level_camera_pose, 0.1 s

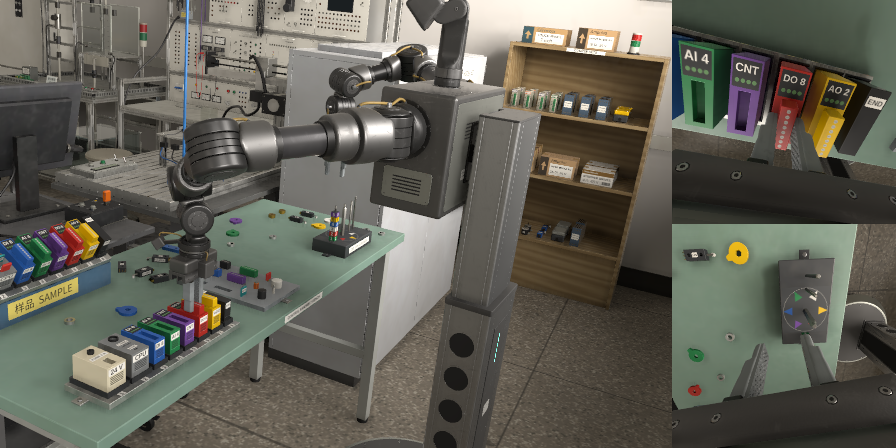R 44 518 2114, 0 100 0, 96 0 -28, 39. L -258 670 1380, 0 100 0, 46 0 89, 17. Base. Camera 761, 3 31 95, 100 -9 0
R511629779500600500596500472039 L435667595500600500546500589017 B500500500

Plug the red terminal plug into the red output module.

R511630779 L435667595501600500546500589031
